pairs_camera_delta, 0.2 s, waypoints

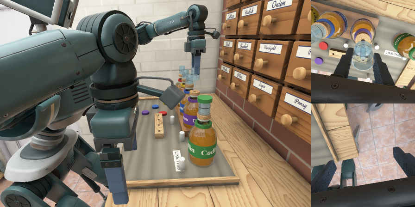R -50 110 292, 5 92 38, 0 38 -93, 110. L 167 -140 690, 6 92 38, 1 38 -92, 37. Base. Camera 443, -5 -92 -38

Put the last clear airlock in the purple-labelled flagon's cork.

R: position x=+0 y=+0 z=+0 | L: position x=+0 y=+18 z=+7 rotation rx=+0.0 ry=-0.1 rz=+0.0 grip=-2 | base forward=+0 left=+0 turn_left=+0.0
